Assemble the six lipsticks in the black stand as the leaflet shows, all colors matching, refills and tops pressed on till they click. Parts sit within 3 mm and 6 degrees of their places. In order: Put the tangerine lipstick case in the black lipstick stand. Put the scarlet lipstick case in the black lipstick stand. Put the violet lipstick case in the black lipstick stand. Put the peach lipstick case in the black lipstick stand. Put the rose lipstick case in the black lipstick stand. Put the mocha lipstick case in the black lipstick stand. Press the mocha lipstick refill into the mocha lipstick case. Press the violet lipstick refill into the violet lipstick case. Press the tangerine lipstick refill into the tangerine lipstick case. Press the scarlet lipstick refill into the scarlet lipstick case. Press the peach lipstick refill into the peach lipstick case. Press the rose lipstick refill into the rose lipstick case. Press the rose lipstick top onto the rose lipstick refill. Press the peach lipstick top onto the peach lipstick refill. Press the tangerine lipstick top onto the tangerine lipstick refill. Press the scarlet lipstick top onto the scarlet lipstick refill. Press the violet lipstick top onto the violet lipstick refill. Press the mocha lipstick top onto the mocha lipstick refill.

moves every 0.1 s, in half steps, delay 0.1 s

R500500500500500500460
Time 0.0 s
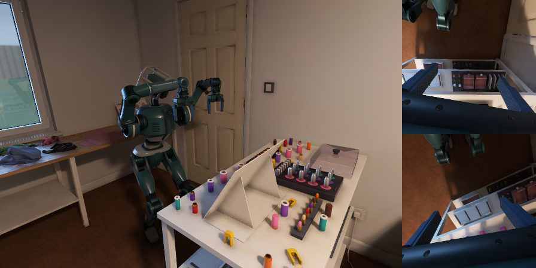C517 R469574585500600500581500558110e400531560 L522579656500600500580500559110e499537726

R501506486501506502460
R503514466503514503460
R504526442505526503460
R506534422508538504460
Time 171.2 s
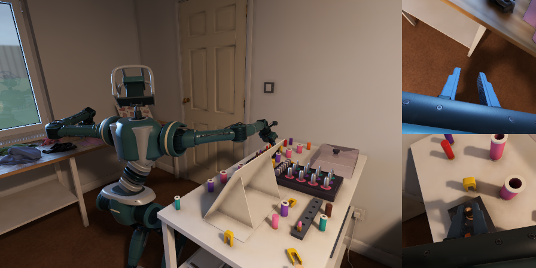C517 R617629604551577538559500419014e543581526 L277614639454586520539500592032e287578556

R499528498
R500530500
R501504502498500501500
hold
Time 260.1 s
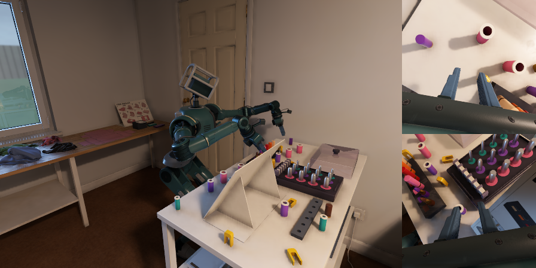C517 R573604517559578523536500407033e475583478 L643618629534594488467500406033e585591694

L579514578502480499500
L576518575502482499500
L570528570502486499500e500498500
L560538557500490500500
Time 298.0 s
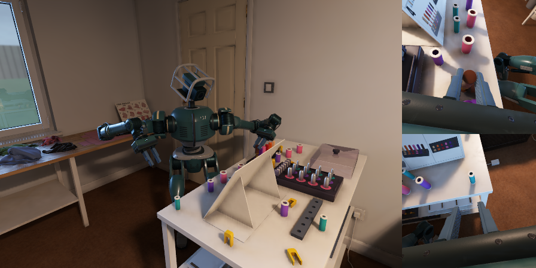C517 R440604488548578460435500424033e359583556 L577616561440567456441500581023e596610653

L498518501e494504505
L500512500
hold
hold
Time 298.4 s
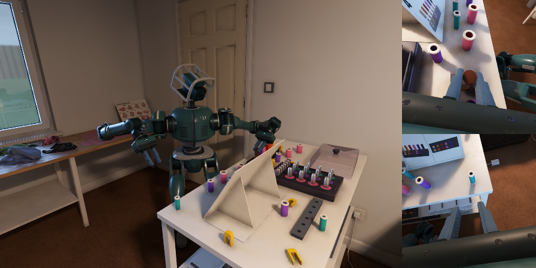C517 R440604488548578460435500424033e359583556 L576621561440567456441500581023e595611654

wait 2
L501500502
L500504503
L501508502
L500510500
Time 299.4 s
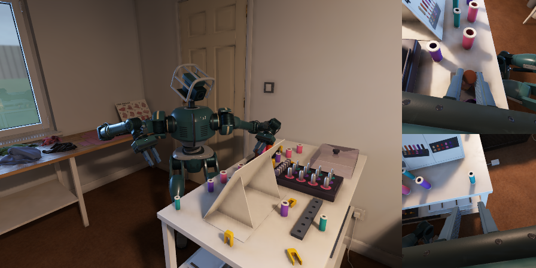C517 R440604488548578460435500424033e359583556 L577623562440566455441501581023e594611655

L500512500
L500512500
L500516500
L500518500
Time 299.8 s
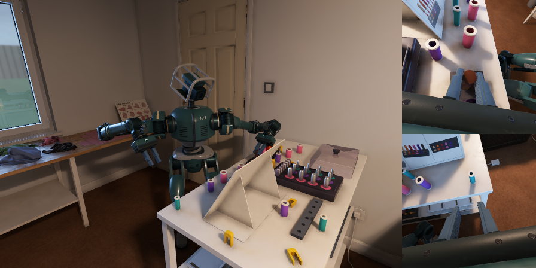C517 R440604488548578459435500424033e359583556 L577625562440566455441501581023e594611655

L502502499
hold
hold
L500502500
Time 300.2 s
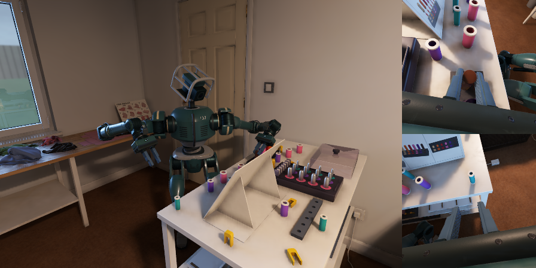C517 R440604488548578460435500424033e359583556 L577625561440566456441500581023e594611655

hold
hold
L500500500
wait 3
L500500500500500500510
hold
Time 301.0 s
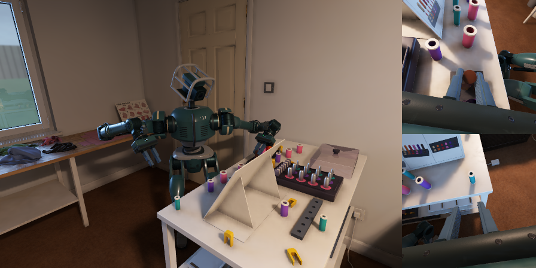C517 R440604488548578460435500424033e359583556 L577625562440567456441500580023e594611655

hold
hold
L500498500
L500488500
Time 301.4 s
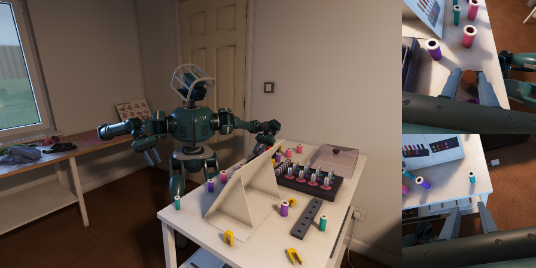C517 R440604488548578460435500424033e359583556 L577625562440567456441500580033e594611655

L500472500
L500454500
L500440500e519490479
L502424499e526490471
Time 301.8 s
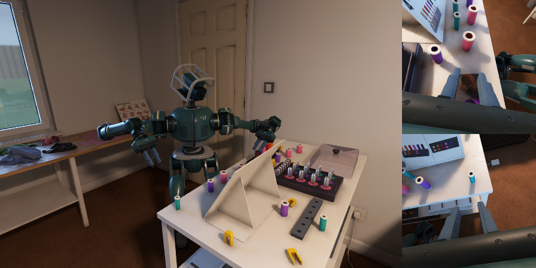C517 R440604488548578460435500424033e359583556 L577617562440567456441500581033e596609654

L502414499e530482468
L500414500e530476468
L500424500e527476467
L500440500e521480472
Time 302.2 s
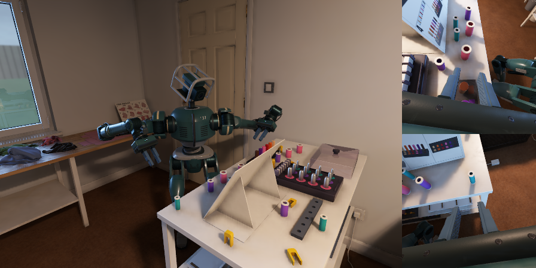C517 R440604488548578460435500424033e359583556 L577602562440567456441501581033e601606648

L499458498e516486479
L499478498
hold
hold
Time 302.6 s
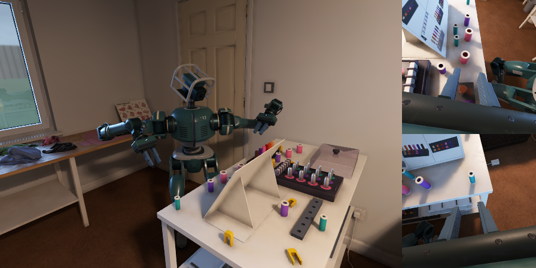C517 R440604488548578460435500424033e359583556 L577592561440567456441501581033e605603644

L500500500
hold
hold
hold
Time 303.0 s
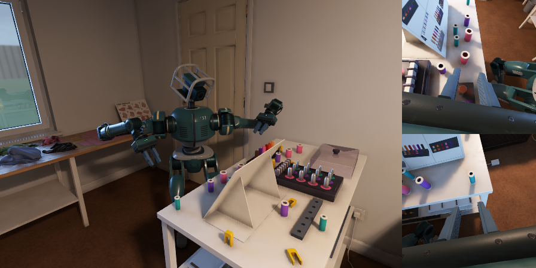C517 R440604488548578460435500424033e359583556 L577592561440566456441501581033e605603644

hold
hold
hold
hold
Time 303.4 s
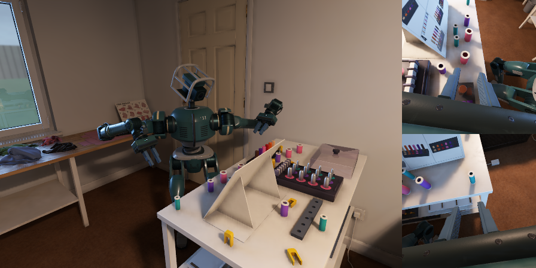C517 R440604488548578460435500424033e359583556 L577592561440566456441501581033e605603644

done
